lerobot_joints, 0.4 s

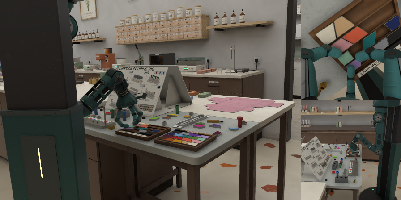R joints 53 -10 138 15 -97 131, 236 -226 25, -16 -26 -95, -99 7 15, 36, tips 0 -30 137, 17 10 132, -25 14 137. Torso joints 686. Base. Camera -947 -469 362, 97 13 -18, 13 -99 -5
{"j1.pos": 52.5, "j2.pos": -9.5, "j3.pos": 138.4, "j4.pos": 15.1, "j5.pos": -97.2, "j6.pos": 131.3, "grip.pos": 24, "thumb_x.pos": 0.0, "thumb_y.pos": -30.1, "thumb_z.pos": 137.4, "index_x.pos": 17.0, "index_y.pos": 9.8, "index_z.pos": 132.2, "middle_x.pos": -24.8, "middle_y.pos": 14.3, "middle_z.pos": 137.3, "t1.pos": 686.5, "forward.pos": 0.0, "left.pos": 0.0, "turn_left.pos": 0.0}

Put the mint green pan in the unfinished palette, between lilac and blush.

{"j1.pos": 51.0, "j2.pos": -8.1, "j3.pos": 139.7, "j4.pos": 13.7, "j5.pos": -99.6, "j6.pos": 132.6, "grip.pos": 25, "thumb_x.pos": 0.0, "thumb_y.pos": -30.9, "thumb_z.pos": 137.9, "index_x.pos": 17.3, "index_y.pos": 9.7, "index_z.pos": 132.1, "middle_x.pos": -24.9, "middle_y.pos": 14.4, "middle_z.pos": 136.6, "t1.pos": 686.5, "forward.pos": -0.1, "left.pos": 0.0, "turn_left.pos": 0.0}
